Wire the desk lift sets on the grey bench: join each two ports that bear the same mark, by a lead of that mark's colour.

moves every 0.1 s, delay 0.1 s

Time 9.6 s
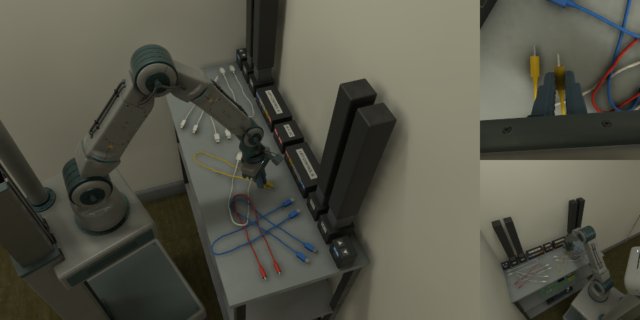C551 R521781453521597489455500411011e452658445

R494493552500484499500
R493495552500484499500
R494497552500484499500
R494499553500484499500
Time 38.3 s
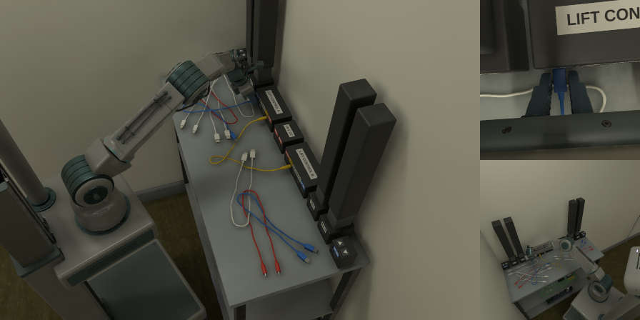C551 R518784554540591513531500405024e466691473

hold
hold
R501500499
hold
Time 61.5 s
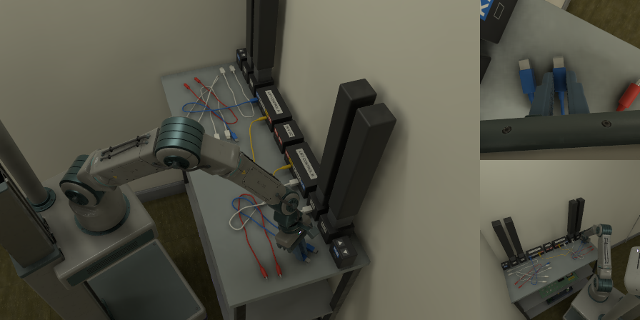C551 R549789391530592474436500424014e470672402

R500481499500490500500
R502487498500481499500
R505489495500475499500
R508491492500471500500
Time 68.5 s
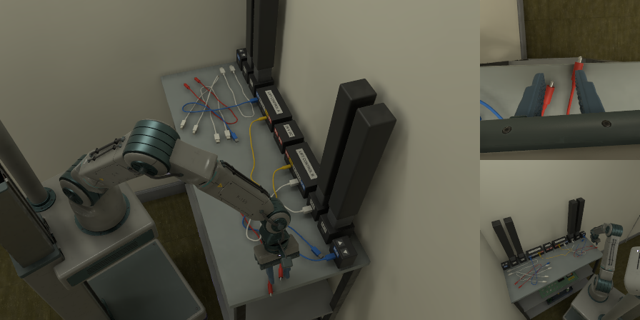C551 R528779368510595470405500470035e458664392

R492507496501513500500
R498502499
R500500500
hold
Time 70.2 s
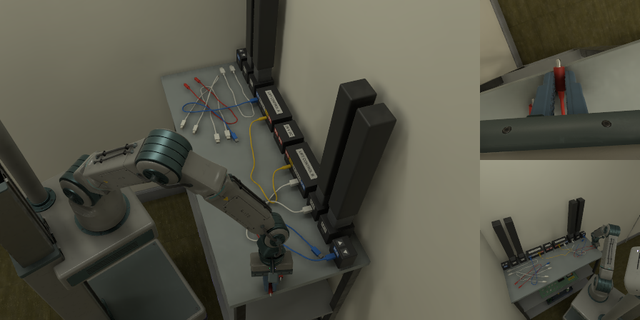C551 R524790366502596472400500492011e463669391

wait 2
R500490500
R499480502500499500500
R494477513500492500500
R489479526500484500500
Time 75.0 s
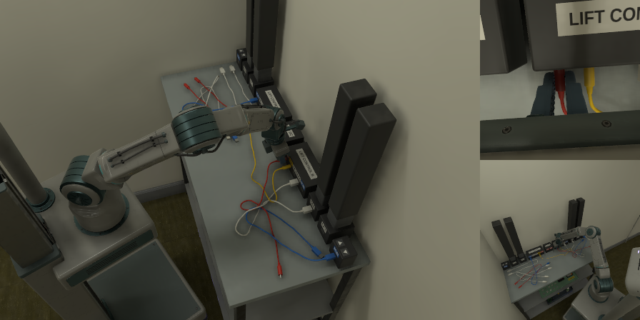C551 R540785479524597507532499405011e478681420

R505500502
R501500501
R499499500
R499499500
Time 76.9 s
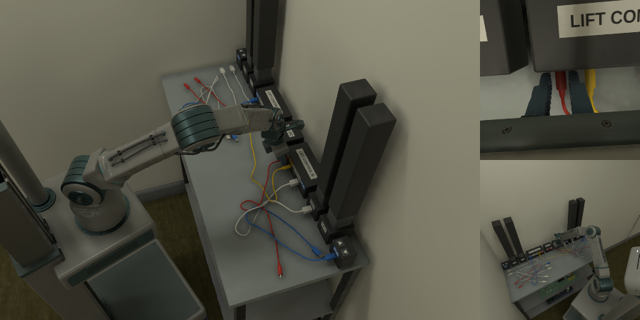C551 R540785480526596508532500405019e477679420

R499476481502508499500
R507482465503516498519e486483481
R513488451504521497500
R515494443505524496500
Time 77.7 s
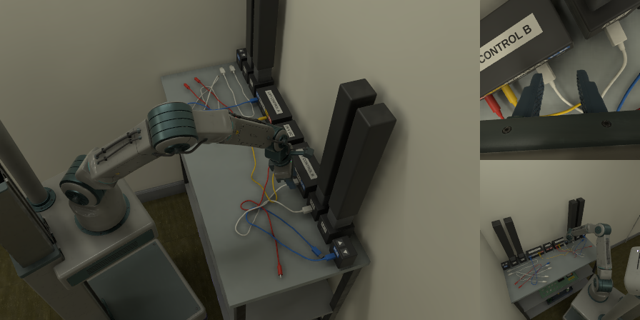C551 R547774446537593502484509402038e466666408

R516504439502526494500e497497498
R515505439501525494500e501501501
R516507439500525493500e504504503
R515508442500525493500
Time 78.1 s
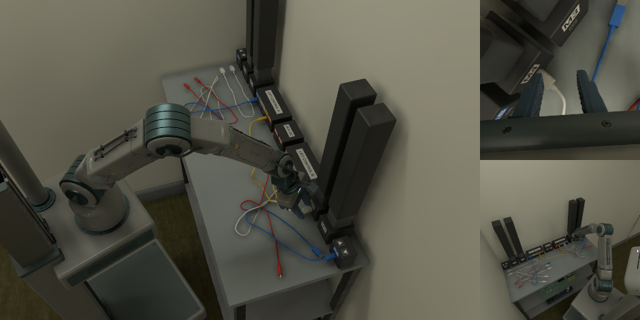C551 R554776418543590490449515415038e464665406

R512511453500521495500
R509512467500515496500
R504508483499508498500
R501502495499503499500
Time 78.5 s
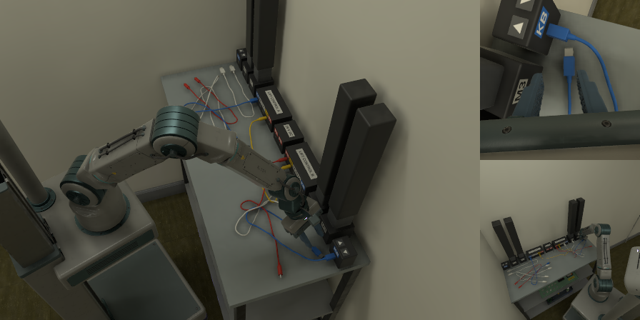C551 R559780398545586476427521435038e468669408

hold
hold
R503509497500502500486
R505518494499504500500
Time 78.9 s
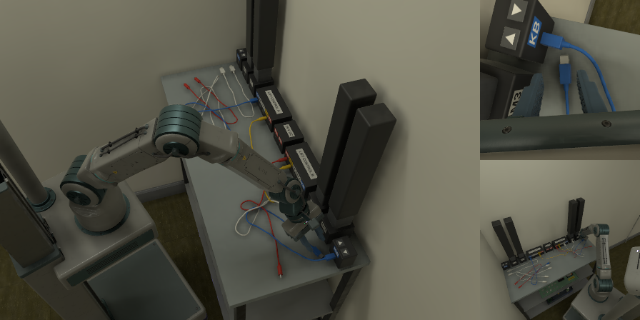C551 R559781396545585474425521437038e469670409

R504519496
R502512499
R500507500
R500504500
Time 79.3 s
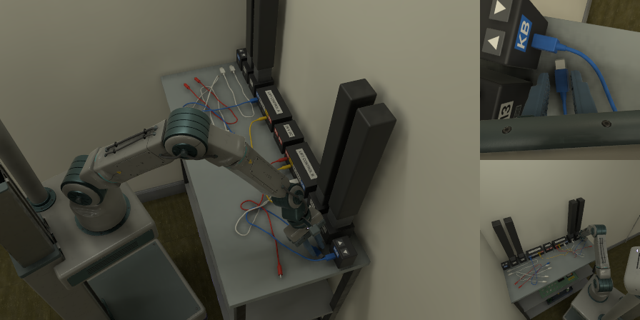C551 R561788395544585472423520440024e473674411

R500502500
hold
hold
R500500500500500500476
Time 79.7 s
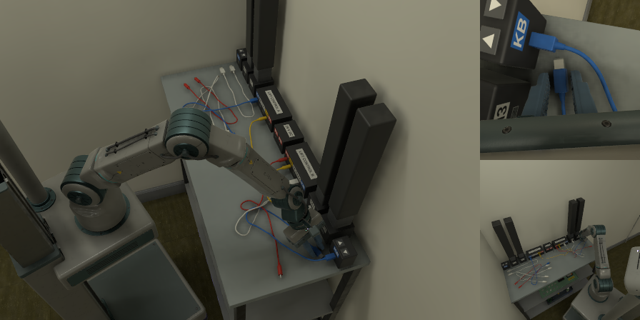C551 R561789395544585472423520440024e474675412

hold
hold
hold
hold
hold
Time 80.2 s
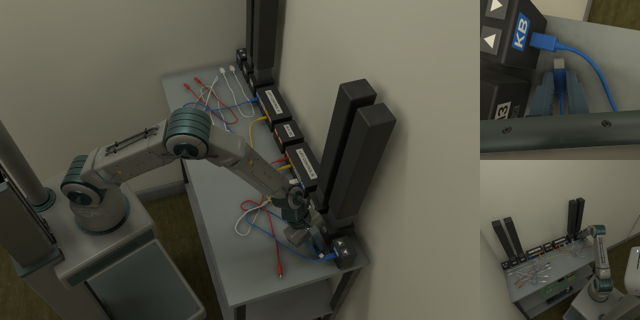C551 R561788395545585472423521440014e474675412

R498501502
R496500504
R496499505
R497497504
R498490502
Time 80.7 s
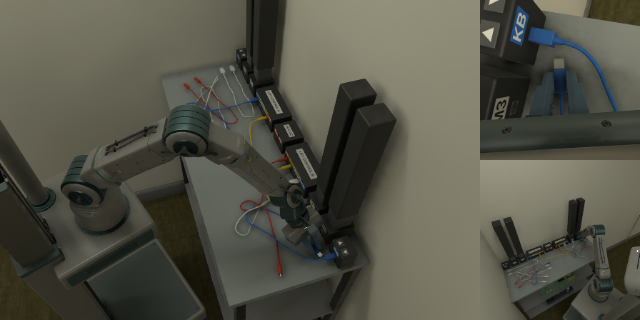C551 R559788396544585472423520440014e473674413

R498484504500498500500
R492480514499489501500
R486480527497477502500e480479492
R480484539495469503500
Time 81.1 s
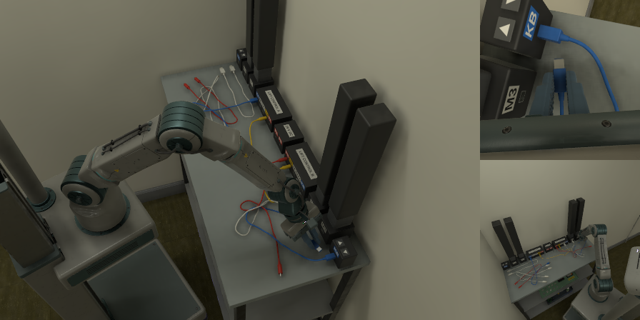C551 R558783399546585475427520434014e469669412

R477491547495465503500
R476496552494463502500
R475500552494463501500
R476503553494463501500e493493508
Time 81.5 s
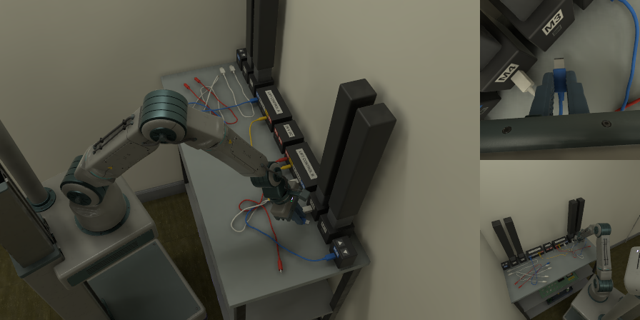C551 R548778418551586493469511406014e461661413

R479507551494464500500e498497507
R486510542495470499500e504503503
R493511531497478499500e508508495
R498508515499488500500e507507494
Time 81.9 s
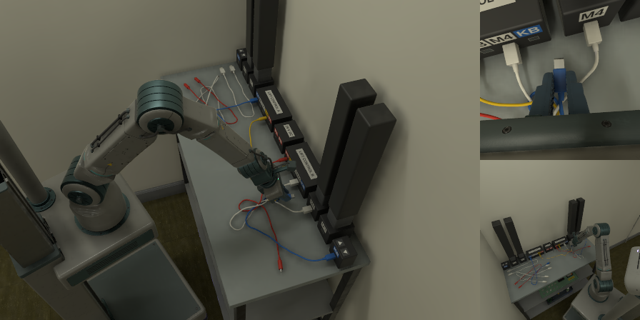C551 R540780440550586511520501402014e460660416

R500503504500496500500e503503497
Re501500499
hold
hold
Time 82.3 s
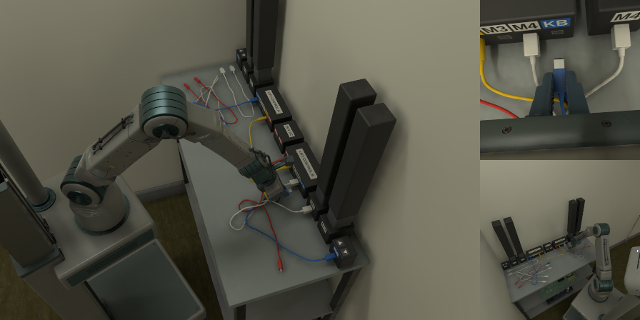C551 R539782444549586516531500405014e461661415

hold
hold
R511501504501499500500e502501527
R521502507502498500500e504505549
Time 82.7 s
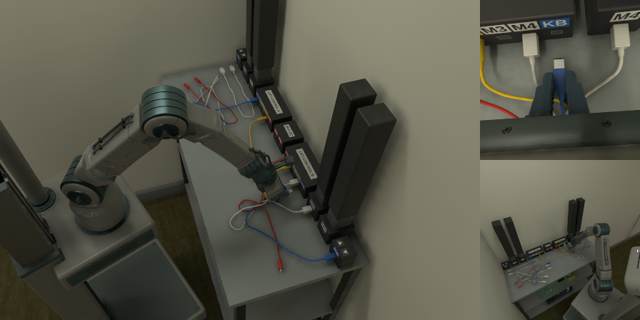C551 R540782444549586516531500405014e462661415

R519502509e504506540
R512502505e505506517
R508502500500500499500e505504505
R506502501e504504502
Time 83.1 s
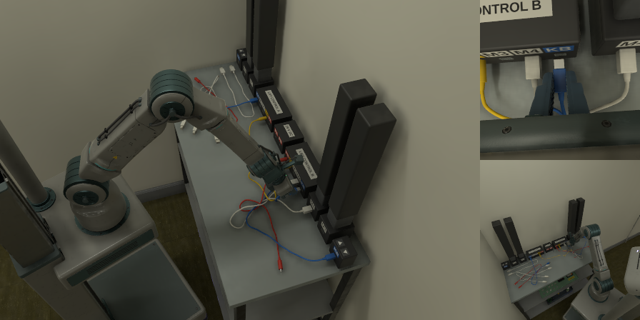C551 R547783446548586518533501405014e464664430

R505501503e502503504
R505500502e501503506
Re501502505
hold
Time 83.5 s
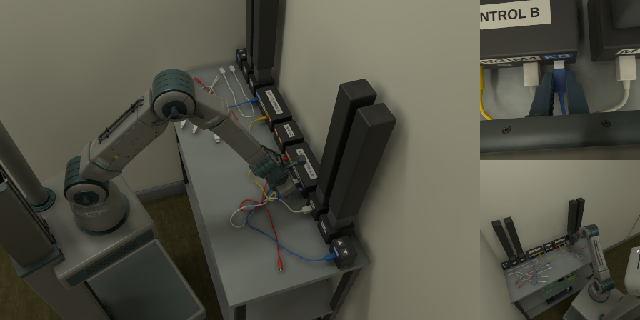C551 R548784447549586518533501406014e465665432

hold
hold
R505500502
R509500504
R513500505
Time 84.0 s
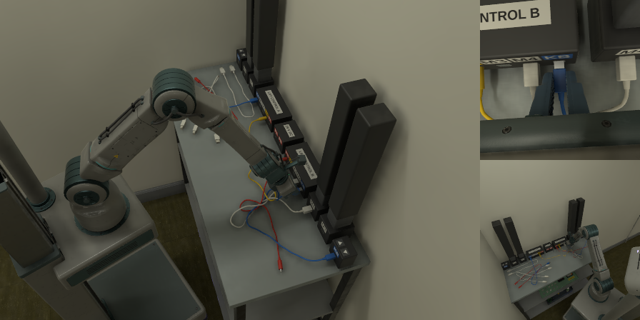C551 R549784447548586518533501406014e465665433

R515500506
R515500506
hold
R506500503
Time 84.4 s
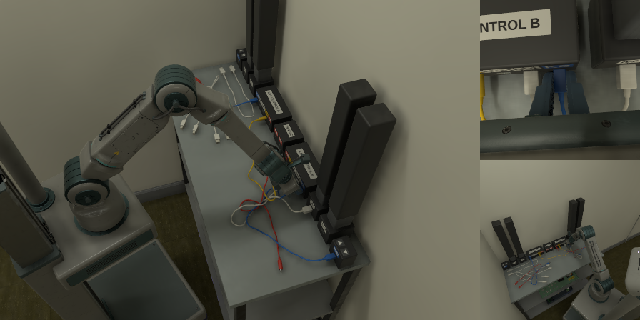C551 R551784447547586517533501405014e465667439

R501500501
R499500501
R498500501
hold
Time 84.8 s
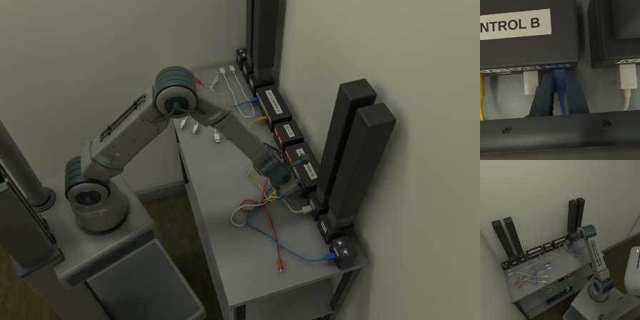C551 R551784447549586518532501405014e465666436

hold
R499500500500500500510
R499500500500500500508
hold
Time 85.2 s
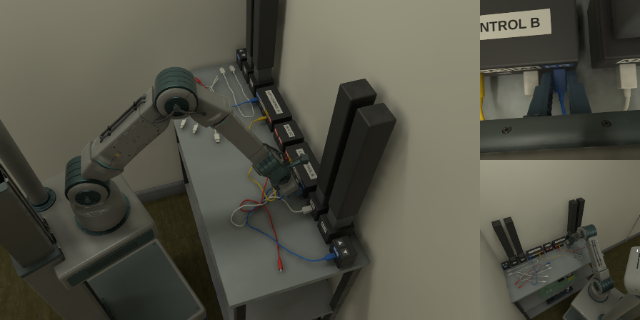C551 R551784447549585517532501405024e465666435

hold
hold
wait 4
R500499499
hold
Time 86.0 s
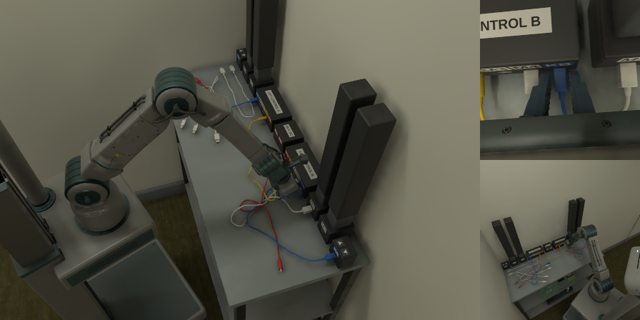C551 R550784447549585518532501405022e465666435

hold
hold
R494490498e492492498
R489481494500501500500
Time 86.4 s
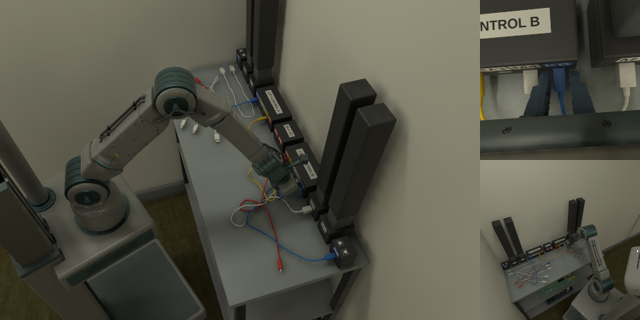C551 R550783447549585518532501405022e465666435

R489479485500511498500
R492483475499522497513
R492489463499530496500e487488491
R490494457499535496500e493491481
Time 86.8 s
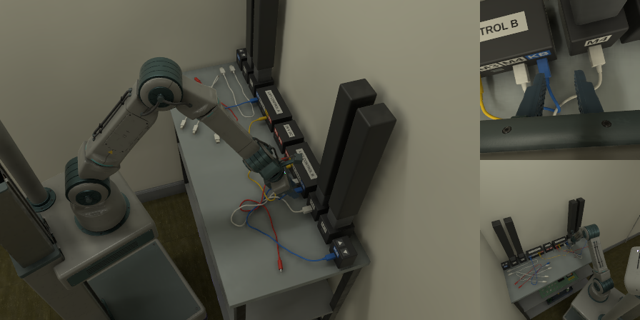C551 R546775439554584505511499401035e457659435

R490498451498537497500
R488502453498536500500
R488504455499536502500
R488504452500538503500
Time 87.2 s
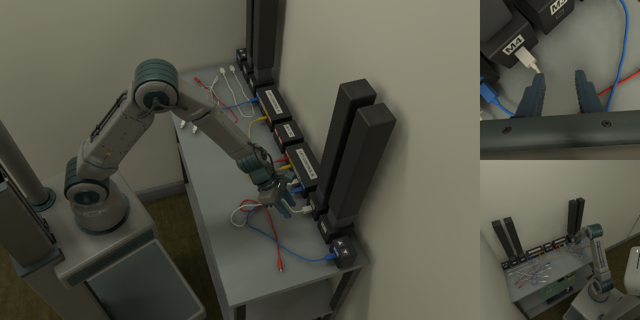C551 R541774419551582474457498410035e456657431

R488505452503539504500
R488507455506539505500e515511474
R488509455511540506500
R489510457514539505500
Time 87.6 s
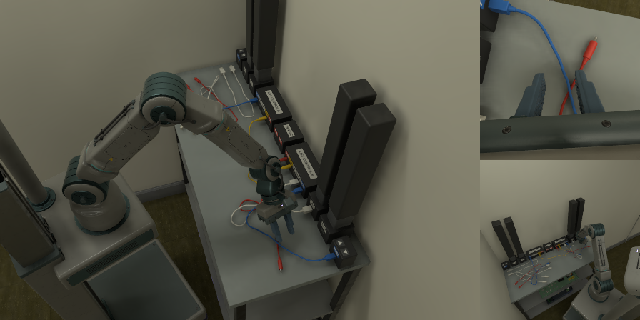C551 R536777398524587457414498449035e461660424

R492511467514532503500
R495512478512523502500
R497508489507512501500
R499503496
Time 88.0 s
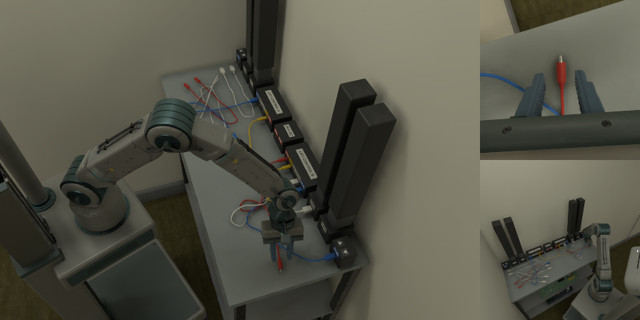C551 R532782384503595468401500490035e466666409

hold
R500500500500500500500
hold
R500501500500500500490
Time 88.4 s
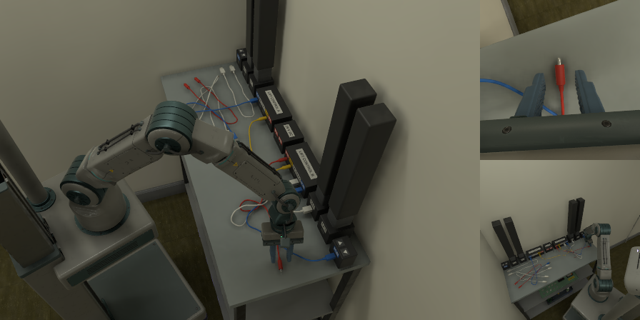C551 R532782384502595469400500491035e466667408

R501509499
R501517498500501500500
R501517499
R500513500
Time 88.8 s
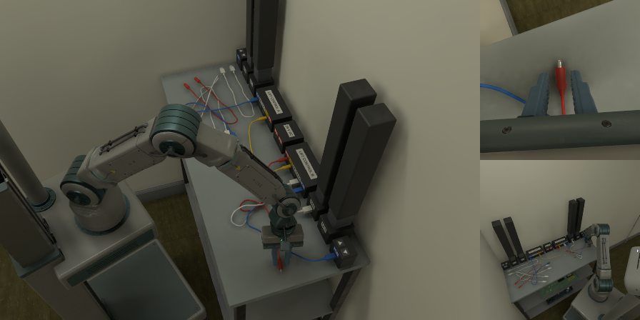C551 R532787384502595469400500492025e468669408

R500508501
R500505501e501502497
hold
hold
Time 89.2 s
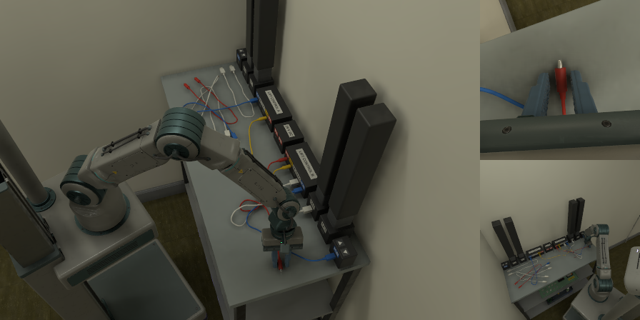C551 R533790384502595469400500492025e470671408

hold
R500500499500500500475
hold
hold
hold
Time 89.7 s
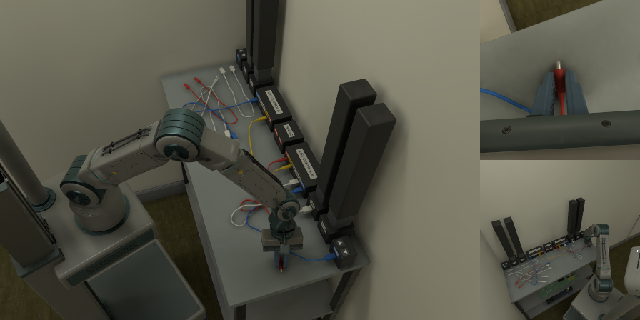C551 R533790384502595469400500492012e470671407

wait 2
R499490500
R499480502500498500500
R496473513500492500500
R493471526500485500500
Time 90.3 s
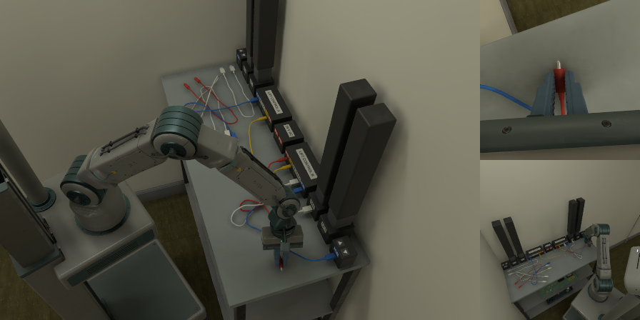C551 R532786384503595469400500491011e468669407

R489472539500479500500
R486476547500476500500
R485482552500475500500e476479513
R485488554500474500500e479484512
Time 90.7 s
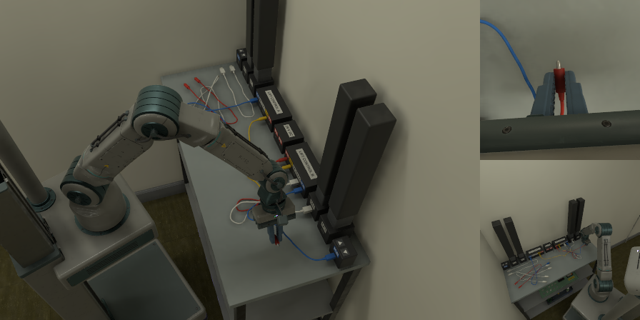C551 R528774400512595471407500462011e457658413

R485492555500475500500e483488513
R487495557500475500500
R489497557501475501500
R491499557501475501500
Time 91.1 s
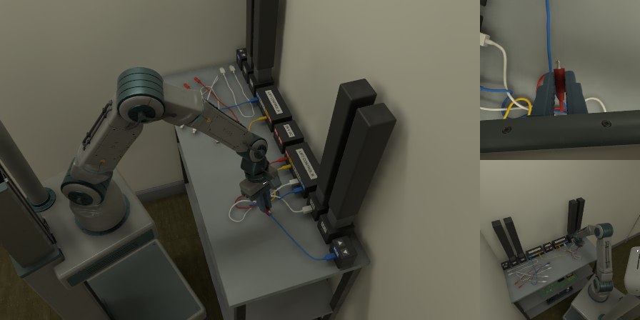C551 R522770424522595477428500430011e449652419

R493500557501475500500
R495501557500475500500
R498502557500475500500
R501504557500475500500e513509510
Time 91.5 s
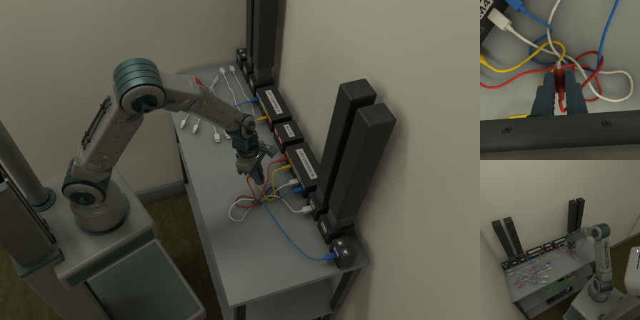C551 R519770449528595487460500408011e449652426

R505508557501475500500
R508511556501475500500
R512516555501475500500
R514519550501476499500
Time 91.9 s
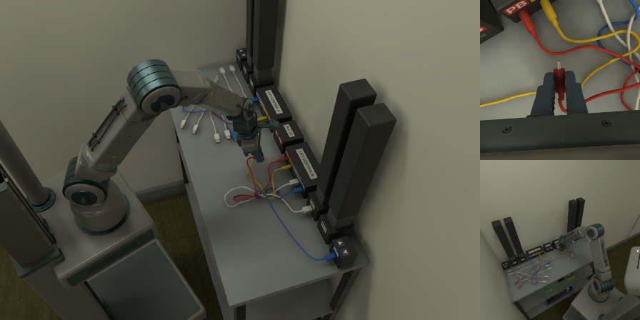C551 R521773474531595499497500400011e456657431

R514519540501479499500
R512516528501485500500
R507509514501492500500
hold
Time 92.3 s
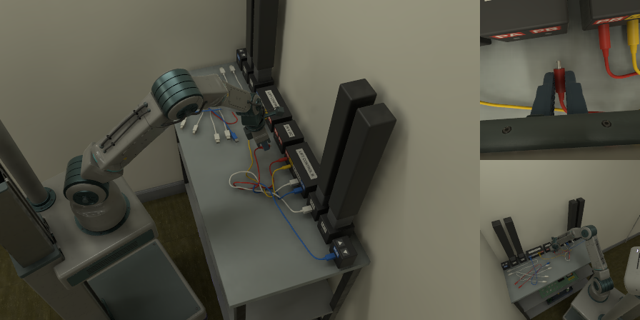C551 R527781492530595509528500404011e467668435

R500499500
hold
hold
hold
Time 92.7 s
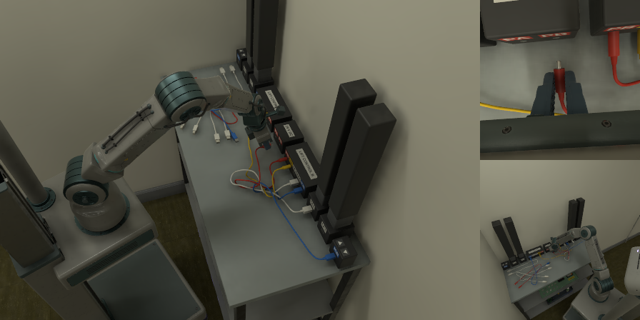C551 R527782493530595510530500405011e468669435

R507501502499499501500e507508497
R513503505499498501500e513514497
R513506505e511513500
R509506503500500500500
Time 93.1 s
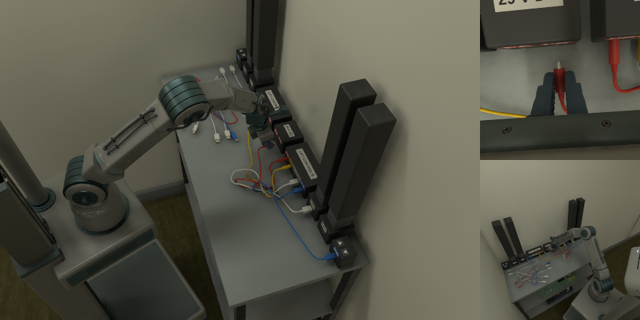C551 R530783494529595509532500405011e470672435

R506505502
R506503502
R505502502
R505500502
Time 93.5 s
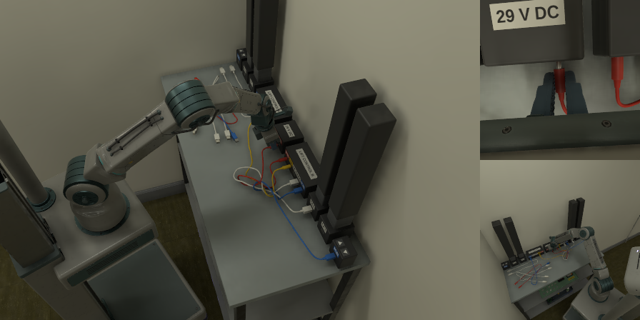C551 R533785495528595509532499405012e473675435

hold
hold
hold
R504500502
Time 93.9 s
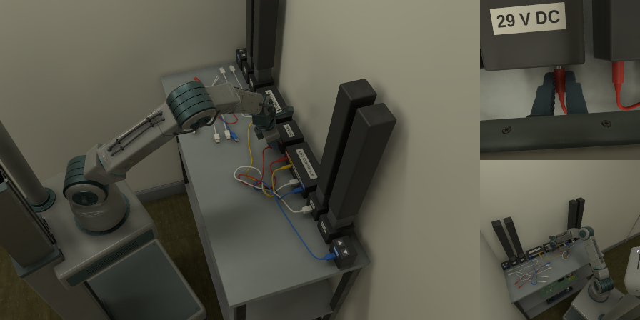C551 R534785495528596509532499405011e473676435

R506499502
R510499503
R513500505
R513500504
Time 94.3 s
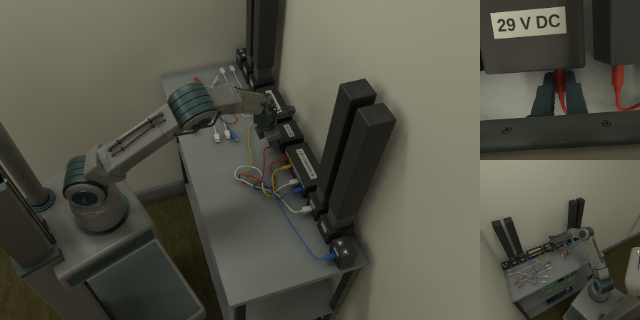C551 R535785496527596508532499405011e474677436

hold
R505499501
R501499500
R499499499
